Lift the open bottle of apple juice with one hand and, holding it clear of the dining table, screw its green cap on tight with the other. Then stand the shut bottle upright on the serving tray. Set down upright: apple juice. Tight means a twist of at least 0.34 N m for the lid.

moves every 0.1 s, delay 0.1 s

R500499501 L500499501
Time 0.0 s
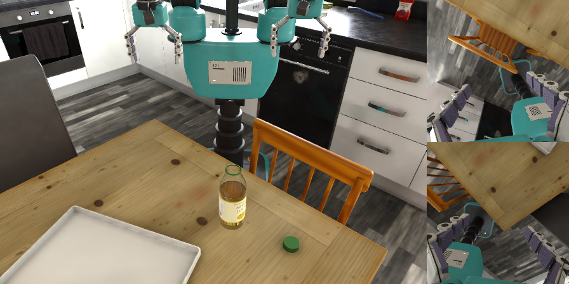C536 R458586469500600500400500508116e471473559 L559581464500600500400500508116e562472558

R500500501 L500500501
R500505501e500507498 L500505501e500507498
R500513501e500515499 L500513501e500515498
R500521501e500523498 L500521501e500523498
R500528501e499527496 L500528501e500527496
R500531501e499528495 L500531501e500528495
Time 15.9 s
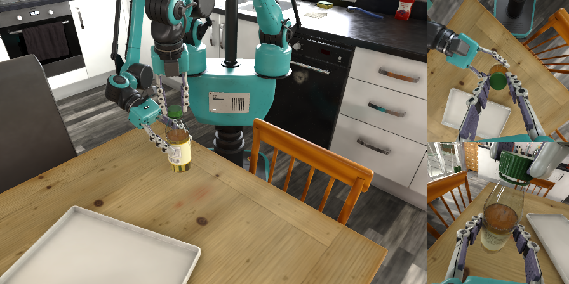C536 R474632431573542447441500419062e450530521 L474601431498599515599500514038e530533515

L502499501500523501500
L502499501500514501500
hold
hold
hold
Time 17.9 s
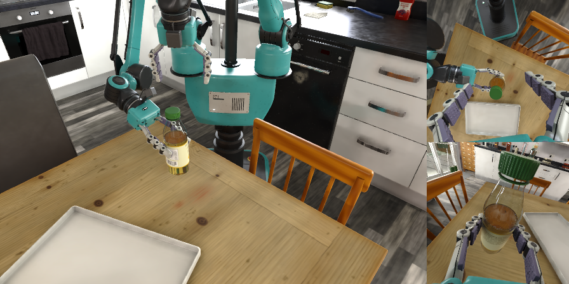C536 R472631427571542443437500422062e450530521 L481587443501599515599501488116e534524524

R473497447500521500500 L508496512
R471496443499523500500
R471496441499523500500
R470496441499524501500
R470496441500524500500
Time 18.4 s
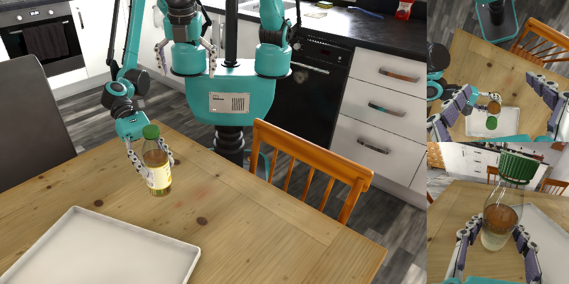C536 R461631404552542425418500443062e451534517 L483586447501599516599500488116e537520529

R470496441500524500500
R470497441499524500500
R470499441499524501500
R470503442499524501500
R473510448499522500500
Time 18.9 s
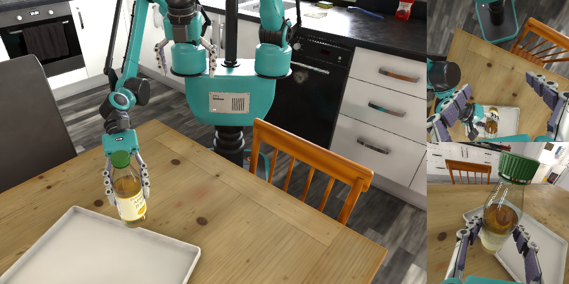C536 R450632381527542414405500470062e454540511 L483586447502599516599500488116e537520529

R479520459499518500500
R486525473499512500500
R493523487
R497518496
R500513500 L501498502
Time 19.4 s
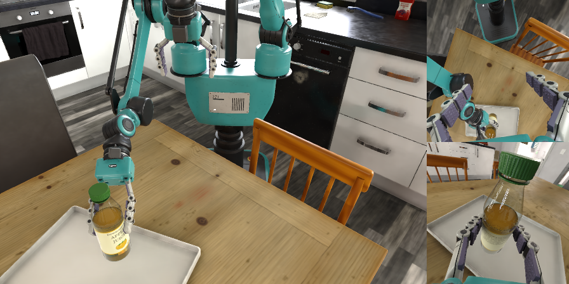C536 R442641365506542409400500493062e456552502 L483586446502599516599500488116e537520529

R501508501
hold
hold
hold
R501499501500500500540
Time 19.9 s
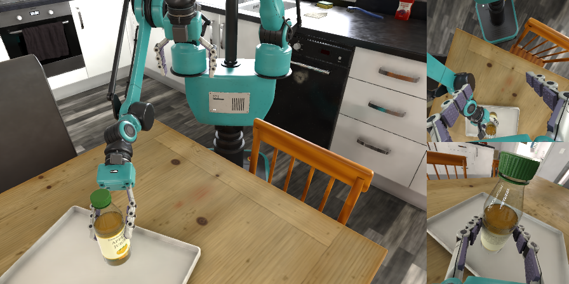C536 R442644364506542409400500493062e456556500 L483586447501599516599500488116e537520529

R501499501500500500540
R501499501500500500540
R501499501500500500540
R501498501500500500522
hold
